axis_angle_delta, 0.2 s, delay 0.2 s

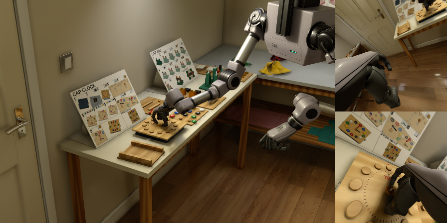R 568 -344 37, -1 1 -100, 11 -99 -1, 17, tips 15 24 108, 23 66 109, 5 45 63, -12 43 55, -28 40 51. L 420 331 174, 0 0 -100, -87 50 0, 28, tips 16 -17 109, 24 -76 110, 5 -43 74, -11 -40 65, -27 -38 59. Base. Camera 1546 1363 1037, -47 -78 -42, -86 51 0

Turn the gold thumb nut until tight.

right position: 0.3 -0.3 0.0; rotation: 0.00 -0.01 1.00 51.9; gripper: 1.7; thumb: 0.1 0.1 0.0; index: 0.0 0.2 0.0; middle: 0.0 0.0 0.8; ring: 0.0 -0.1 0.8; little: 0.1 -0.2 0.7
left position: 0.0 0.0 0.0; gripper: 2.8; thumb: 0.0 -0.1 0.0; index: 0.1 0.0 0.0; middle: 0.0 0.0 0.0; ring: 0.0 0.0 0.0; little: 0.0 0.0 0.0
base: 0.0 0.0 0.0
